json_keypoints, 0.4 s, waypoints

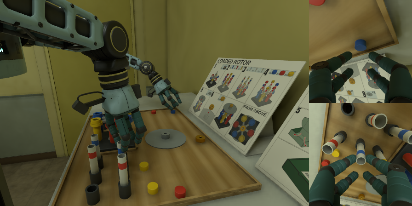R 459 -263 104, 13 5 -99, -40 92 0, 14, tips 19 -14 132, 19 16 131, -19 12 131, -19 -12 131. L 706 136 55, 51 -38 -77, 60 80 0, 29, tips 19 22 131, 19 -23 131, -19 -22 131, -19 22 131. Base. Camera 449 -638 301, 19 94 -28, 98 -21 -3
{"right": {"points": [443.3, -269.4, 222.9, 465.3, -278.5, 104.0, 451.8, -247.4, 104.0], "thumb": [18.6, -14.0, 131.6], "index": [18.6, 16.1, 131.5], "middle": [-18.6, 12.1, 130.6], "ring": [-18.6, -11.9, 130.6]}, "left": {"points": [644.1, 181.7, 146.7, 720.4, 155.3, 54.6, 691.0, 116.1, 54.5], "thumb": [18.7, 22.3, 131.1], "index": [18.6, -22.9, 131.3], "middle": [-18.6, -22.1, 130.9], "ring": [-18.6, 21.9, 131.0]}, "base": [0.0, 0.0, 0.000]}

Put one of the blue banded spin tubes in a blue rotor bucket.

{"right": {"points": [443.2, -269.9, 235.8, 462.4, -272.6, 116.9, 454.5, -254.2, 116.9], "thumb": [18.6, -1.8, 126.6], "index": [18.6, -3.2, 123.9], "middle": [-18.6, -0.9, 124.6], "ring": [-18.6, 1.1, 124.6]}, "left": {"points": [644.1, 181.7, 146.6, 720.4, 155.1, 54.6, 691.0, 116.0, 54.5], "thumb": [18.6, 22.3, 131.1], "index": [18.6, -22.7, 131.6], "middle": [-18.6, -22.0, 130.5], "ring": [-18.6, 21.8, 130.8]}}
